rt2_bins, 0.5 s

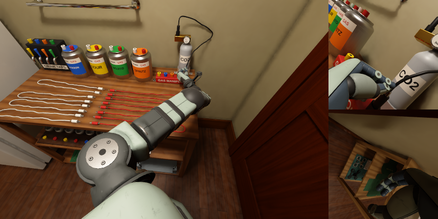R 166 -505 165, -65 39 -66, -12 -90 -41, 26, tips 13 20 104, 20 58 105, 5 59 105, -8 34 56. L 649 542 105, 86 50 -2, 50 -86 0, 0, tips 13 -42 104, 21 -39 105, 6 -46 105, -8 -35 52. Base. Head 52 50. Camera 99 59 582, 40 50 -77, 78 -62 0

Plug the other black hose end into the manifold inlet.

0 128 128 127 128 128 128 173 128 128 128 128 128 128 128 128 128 128 128 128 125 129 131 128 129 128 255 128 128 128 128 128 128 128 128 128 128 128 128 128 128 128 128 128
